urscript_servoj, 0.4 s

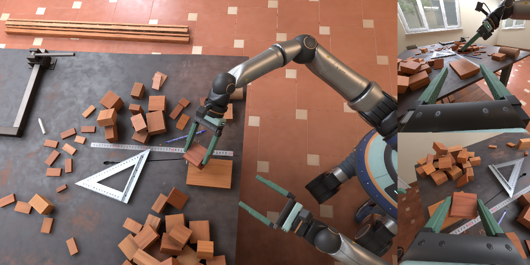R joints -30 110 38 73 -48 52 -21, 568 -478 87, 75 30 -59, 25 -95 -17, 63. L joints 96 -4 -94 68 -51 4 -32, 515 -288 82, 28 -95 -9, -96 -28 0, 80. Torso joints 102. Camera 661 -212 978, -15 -33 -93, -78 62 -10
servoj([-0.5301, 1.9151, 0.6571, 1.2766, -0.8461, 0.9136, -0.3677]) # right
rq_move(55) # right
servoj([1.6825, -0.0628, -1.6460, 1.1923, -0.8899, 0.0638, -0.5512]) # left
rq_move(0) # left
set_torso([0.102])

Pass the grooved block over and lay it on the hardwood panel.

servoj([-0.3070, 1.8867, 0.5467, 1.6972, -1.2567, 0.8198, 0.0225]) # right
rq_move(72) # right
servoj([1.6858, -0.0625, -1.6489, 1.1933, -0.8883, 0.0619, -0.5488]) # left
